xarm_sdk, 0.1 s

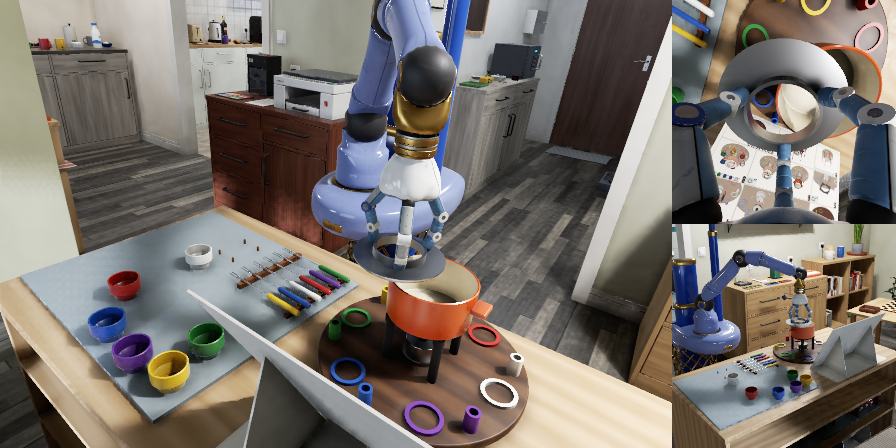R 469 355 218, -1 -1 -100, 1 100 -1, 77, tips 0 -48 146, 40 23 146, -40 23 146. Base. Camera 997 620 531, -72 -54 -44, -62 79 6
arm.set_servo_cartesian([469.1, 355.0, 218.3, -179.2, -0.3, 179.4])
arm.set_gripper_position(461)
arm.move_thumb(0.0, -47.5, 146.4)
arm.move_index(39.6, 22.9, 146.4)
arm.move_middle(-40.1, 23.2, 146.3)
base.move(0.0, 0.0, 0.0)

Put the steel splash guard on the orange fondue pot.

arm.set_servo_cartesian([450.3, 396.5, 215.7, -179.5, -0.3, 179.4])
arm.set_gripper_position(369)
arm.move_thumb(0.0, -38.0, 145.3)
arm.move_index(27.6, 15.9, 144.4)
arm.move_middle(-29.1, 17.0, 144.3)
